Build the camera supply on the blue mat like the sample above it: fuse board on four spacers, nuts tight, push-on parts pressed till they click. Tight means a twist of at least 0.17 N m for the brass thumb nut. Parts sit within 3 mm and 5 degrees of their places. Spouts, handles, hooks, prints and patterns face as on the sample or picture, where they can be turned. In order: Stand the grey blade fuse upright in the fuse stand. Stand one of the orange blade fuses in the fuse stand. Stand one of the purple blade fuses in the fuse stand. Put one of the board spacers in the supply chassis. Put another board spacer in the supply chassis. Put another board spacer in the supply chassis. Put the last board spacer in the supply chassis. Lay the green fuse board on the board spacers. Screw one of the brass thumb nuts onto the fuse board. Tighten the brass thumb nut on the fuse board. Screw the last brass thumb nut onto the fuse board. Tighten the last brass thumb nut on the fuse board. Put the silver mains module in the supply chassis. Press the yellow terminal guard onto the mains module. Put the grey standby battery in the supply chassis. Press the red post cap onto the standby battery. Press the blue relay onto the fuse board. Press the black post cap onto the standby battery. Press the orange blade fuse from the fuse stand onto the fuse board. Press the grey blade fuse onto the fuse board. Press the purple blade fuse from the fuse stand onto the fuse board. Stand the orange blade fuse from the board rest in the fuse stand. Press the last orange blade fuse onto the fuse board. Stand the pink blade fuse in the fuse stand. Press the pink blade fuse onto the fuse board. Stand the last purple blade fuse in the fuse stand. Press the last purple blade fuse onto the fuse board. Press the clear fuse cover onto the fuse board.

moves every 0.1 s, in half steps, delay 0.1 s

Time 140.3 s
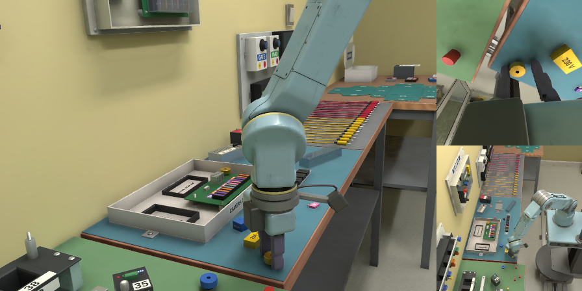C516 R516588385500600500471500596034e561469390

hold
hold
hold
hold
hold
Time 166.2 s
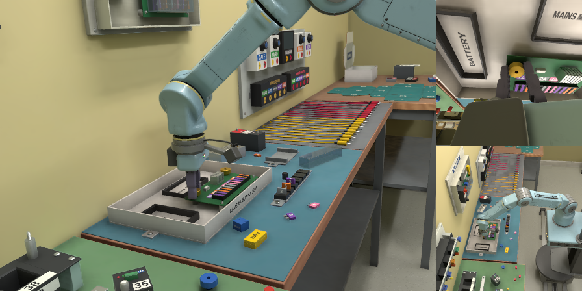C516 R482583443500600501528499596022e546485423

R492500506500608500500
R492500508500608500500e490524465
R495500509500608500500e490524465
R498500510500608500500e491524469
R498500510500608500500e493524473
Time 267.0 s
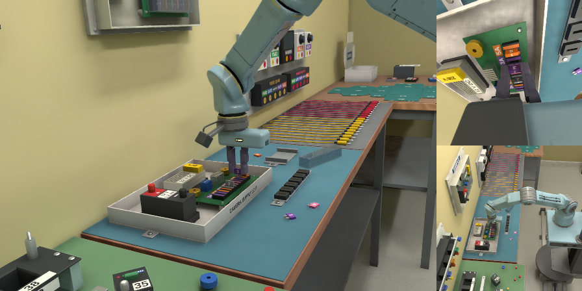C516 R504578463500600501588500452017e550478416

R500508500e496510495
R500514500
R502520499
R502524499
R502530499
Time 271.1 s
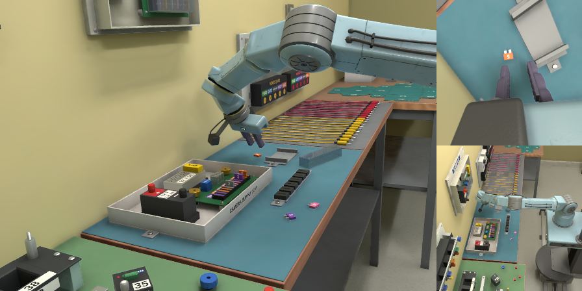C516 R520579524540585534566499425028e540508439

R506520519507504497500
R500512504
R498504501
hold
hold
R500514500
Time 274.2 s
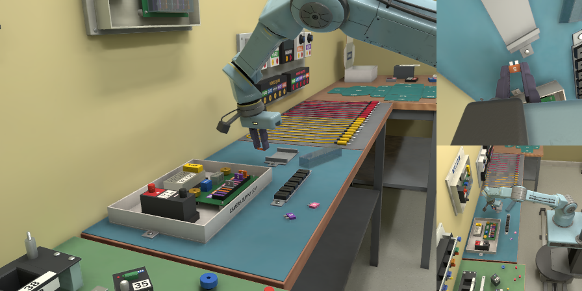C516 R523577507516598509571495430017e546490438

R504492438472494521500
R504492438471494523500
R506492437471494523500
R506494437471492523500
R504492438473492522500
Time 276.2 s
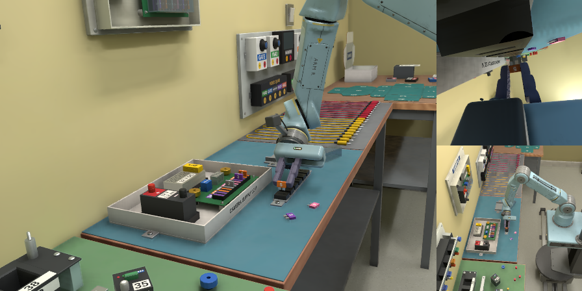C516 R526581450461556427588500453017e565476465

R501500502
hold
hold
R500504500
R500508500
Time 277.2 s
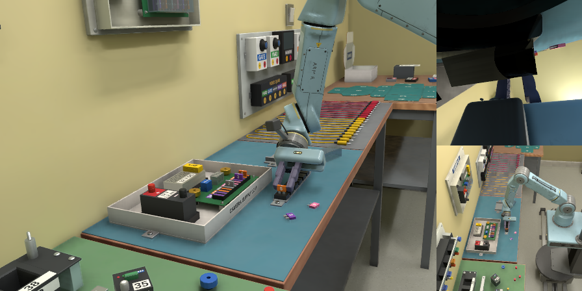C516 R527583450461556427588500453017e564478466

R500502500499498498500
hold
R500500500500500500500
hold
hold
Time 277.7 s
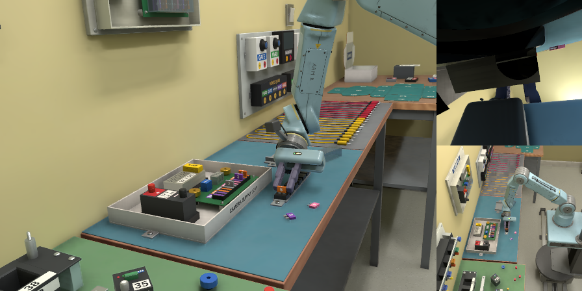C516 R527584450462556427588499453017e564478466

R500500500500500500510
hold
hold
hold
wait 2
R496498502
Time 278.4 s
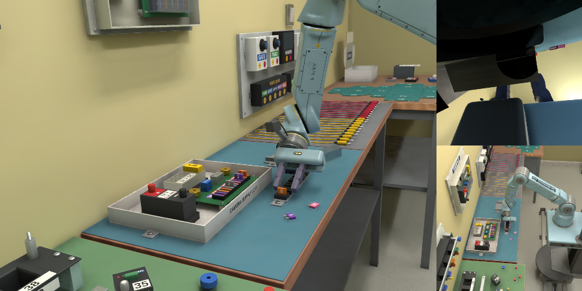C516 R527584450461556427588499453028e564478466

R494496502
R496486502
R498478501504500498500
R500482500512500493500
R500490500521500489500
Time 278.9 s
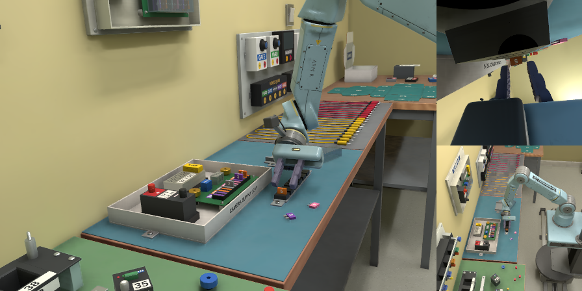C516 R526581450462557427588499453028e565476465

R499494498527500486500
R499492498532500484500
R499492498533500482500
R500492500533500482500
R500494500533500482500
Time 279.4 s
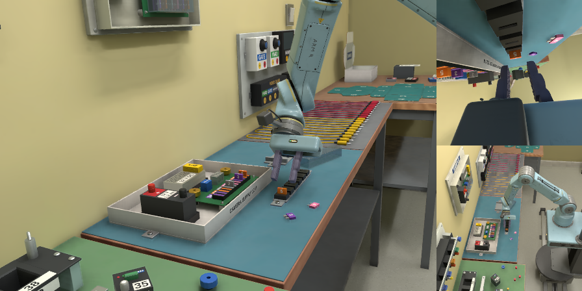C516 R526578450471578445588500453028e564467448

R499494498534500483500
R498498496534500483500
R498502496533500482500
R499506498533500482500
R499508498533500482500
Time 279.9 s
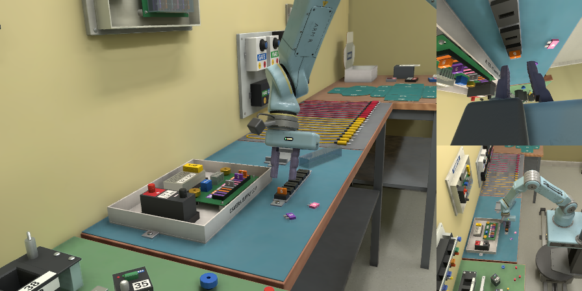C516 R526577450486595473588500453028e563462428

R499508498531500485500
R499506498527500486500
R501504502519500490500
R500502500510500493500
hold
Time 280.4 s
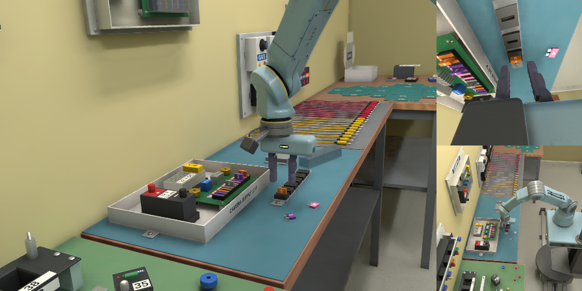C516 R525579449499600498588500453028e560466409

R500500500502500499500
hold
hold
R500520500500504500500
R503536501500508500500
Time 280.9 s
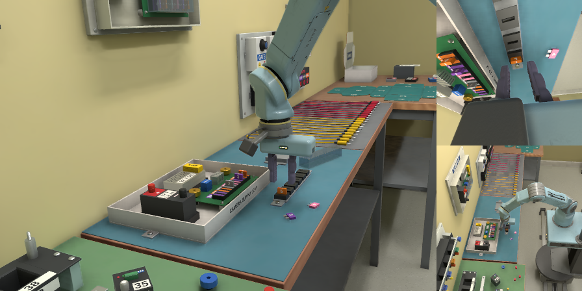C516 R525579449500600501588500453028e559467407

R504530500500506500500
R506512498
hold
hold
R500502500500500500472
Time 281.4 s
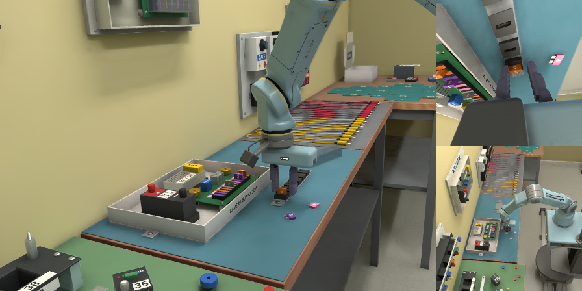C516 R526584449500600501586500450028e557470408

hold
hold
hold
hold
hold
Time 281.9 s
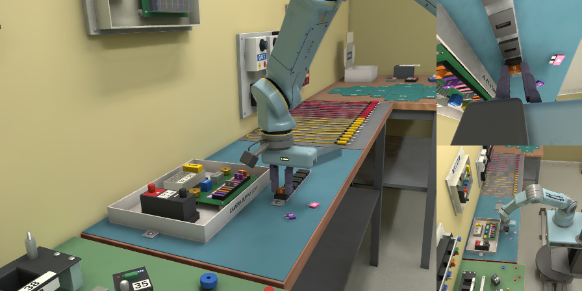C516 R526585449500600501586500450018e557470408

hold
hold
R500490500
R500478500
R491468499
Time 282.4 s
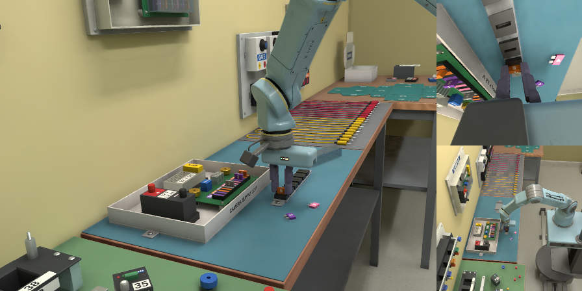C516 R526584449500600501586500450017e557470408

R478464499
R450468499
R426476499e482526484
R410484499e471540488
R410490499500498500500
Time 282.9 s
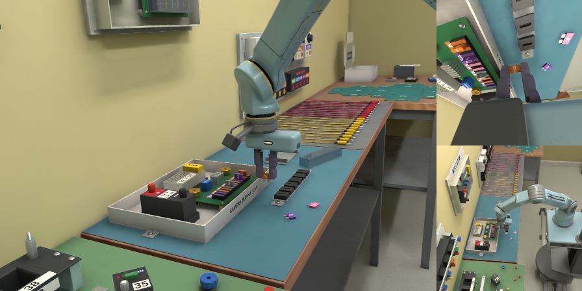C516 R516575449500600501586500449017e557470404

R422500500
R439510500
R462516498
R483518501
hold
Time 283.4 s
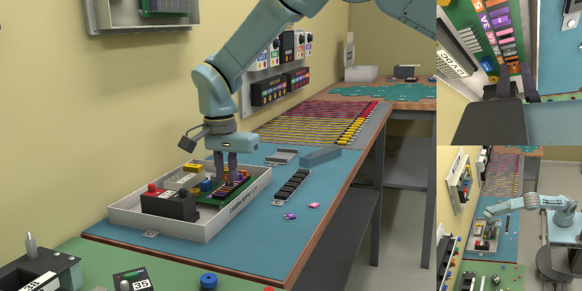C516 R497576449501600501587500450017e550481405

hold
R500500500
hold
R500502500
R500504500
R499508498
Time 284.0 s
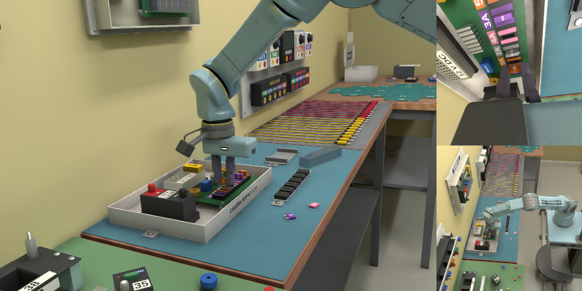C516 R496578449500600501587500450017e549482405

R499510498
R500510500
R500514500
R502520499
R502526499
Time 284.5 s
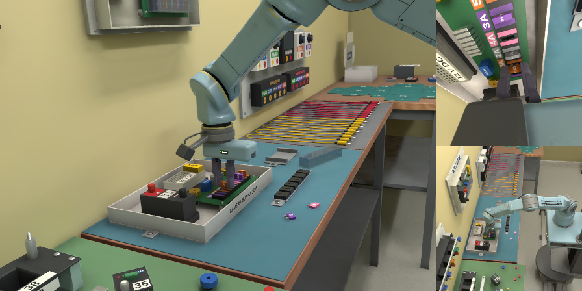C516 R496579449500600501587500450017e549483406

R502530499
R502530499
R502528499
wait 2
R502532499
R502538499
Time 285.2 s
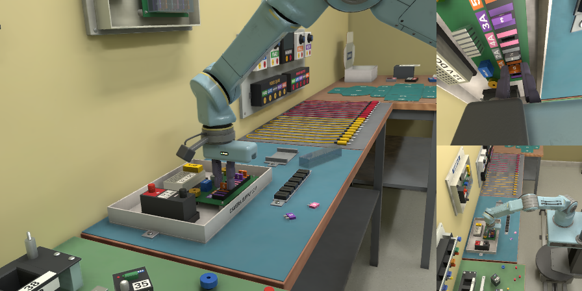C516 R496580449500600500587500450017e548483406

hold
hold
R500514500
R500500500
R500496500
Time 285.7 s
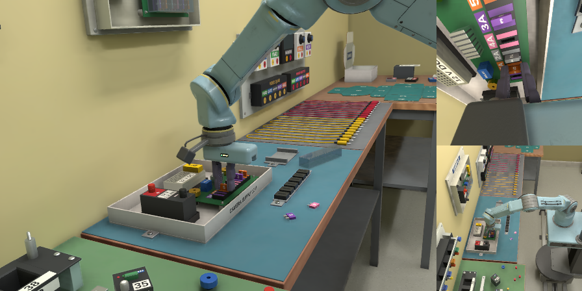C516 R496581449500600500587500450017e548484406

hold
hold
R500500500
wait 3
R500500500500500500510
hold
hold
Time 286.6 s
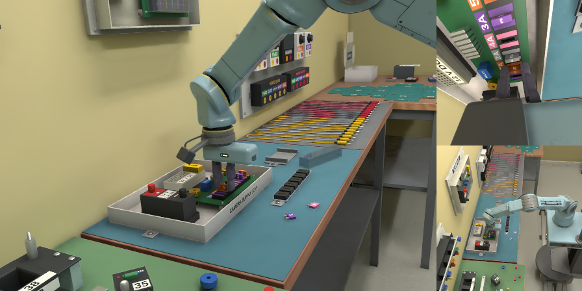C516 R496581449500600501587500450018e548484406

hold
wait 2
R498496501
R496492502
R496484502
R498476501
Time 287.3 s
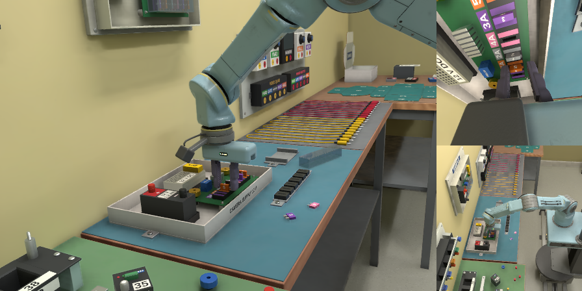C516 R496580449500600501587500450028e548483406

R504470498503496501500
R512468497504488500500
R523478493509480501500
R533492490512472502500
R538502486514468503500
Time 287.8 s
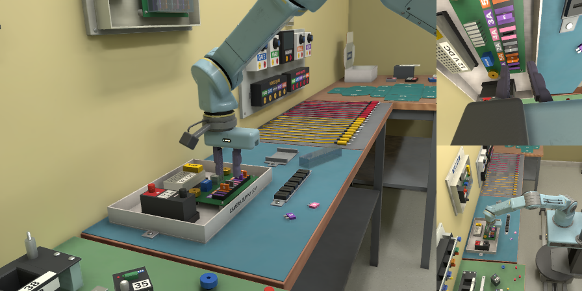C516 R498573448499600504591503458028e552477404

R540506487514468503500
R539508486513468501500
R540510487513466501500
R540510487516466502500
R540508487516466502500
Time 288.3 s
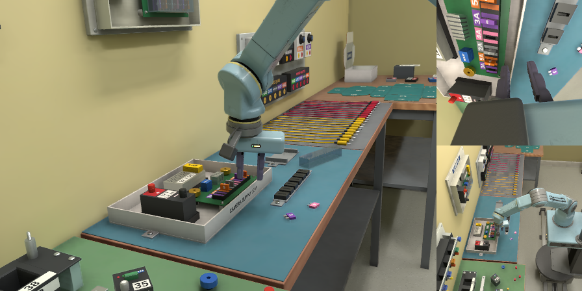C516 R509574445494599516599508489028e559470398

R539508486513468501500
R539508486513468501500
R540508487514466503500
R540508487514466503500
R540508487514468503500
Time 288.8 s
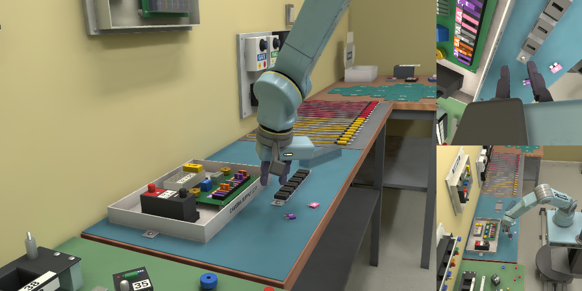C516 R520577441485595526597509522028e565463396

R539510486514468503500
R540510487513468501500
R541508489515468500500
R540508487516468502500
R538510486514468503500
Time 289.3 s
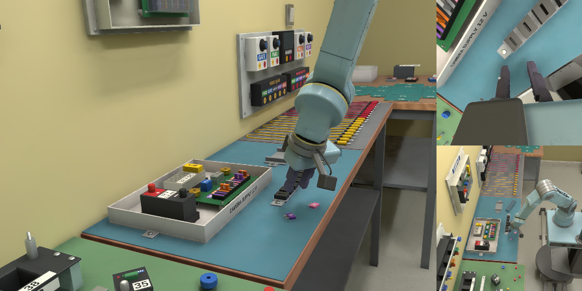C516 R531579438474591533585505552028e569459397

R534512488512470502500
R528512490510476502500
R519512494507484501500
R510512498504490500500
hold
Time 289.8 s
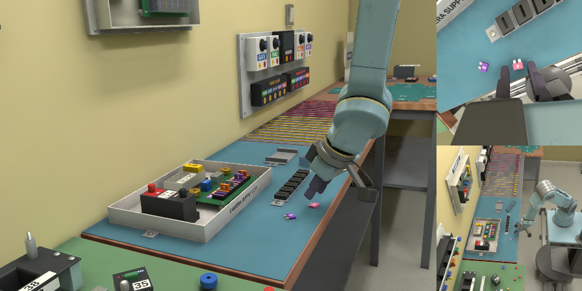C516 R540582435464587534570500572028e569460397

R502502499
R502500499500500500500
hold
R500502500
R498514501
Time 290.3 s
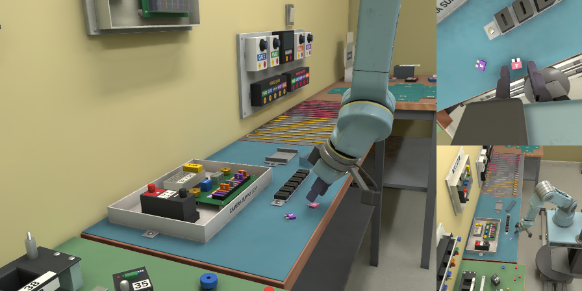C516 R540583435463586534568500573028e568460397

R499524503
R502520504500498500500
R503510503
R503504501500500500500
hold
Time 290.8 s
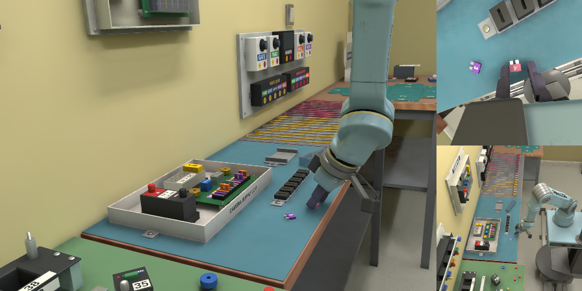C516 R540587435463586534568500574028e564464398

hold
R500500500500500500472
hold
hold
hold
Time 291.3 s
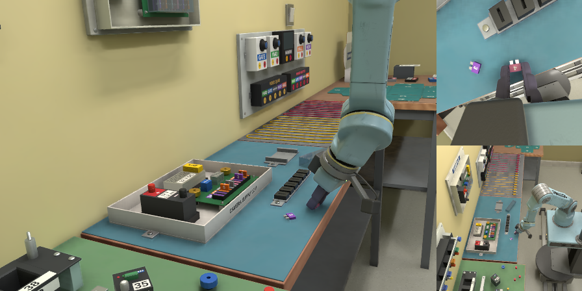C516 R540587435463586534568500574018e564464398

hold
hold
hold
hold
R500492500497502499500
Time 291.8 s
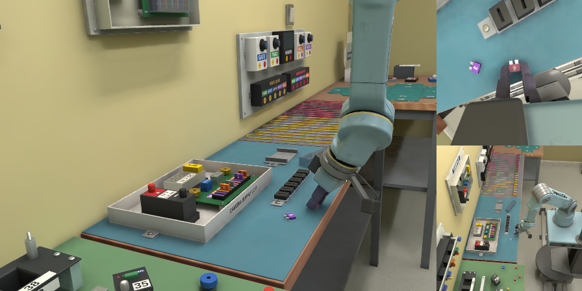C516 R540587435463586534568500574017e564464398

R501484502496504500500
R499482503488508498500
R497484503479512496500
R494482507472516495500
R492484508470518495500
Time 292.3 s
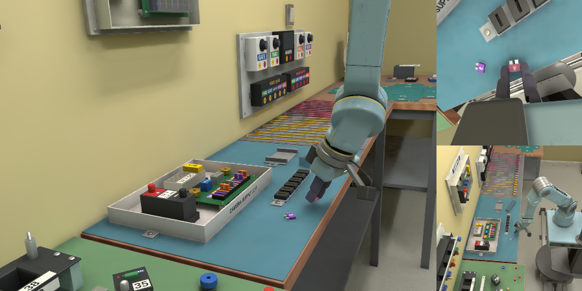C516 R540583436467591526573507568017e567459405

R492488508468518496500
R491490508468518496500
R489492511467518494500
R489494509467518494500
R489494511470518495500
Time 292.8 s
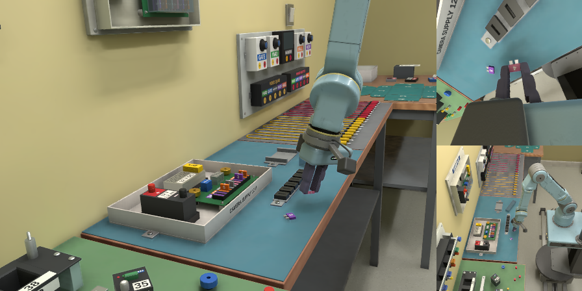C516 R538581438475597504585520549017e573453431

R491496510470520495500
R489498511467520494500
R489498511467518494500
R489498509468518496500
R491500508468518496500
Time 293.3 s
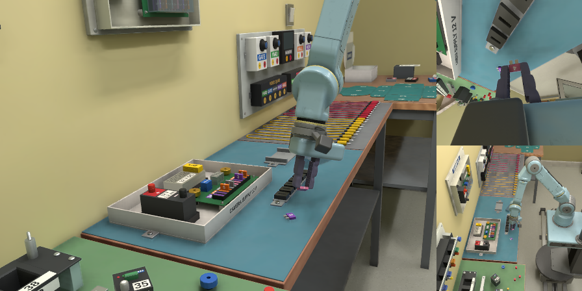C516 R535580441478595480593527526017e580456457

R489500511468518496500
R489500511468520496500
R489500511470520495500
R491500510470518495500
R489500511468518496500
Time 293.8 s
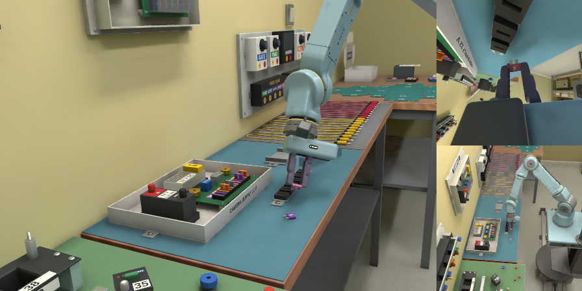C516 R532580444476587457596527500017e586466478

R489500511468518496500
R489500509470518495500
R489500509470520495500
R489500511470520495500
R489500511468518496500
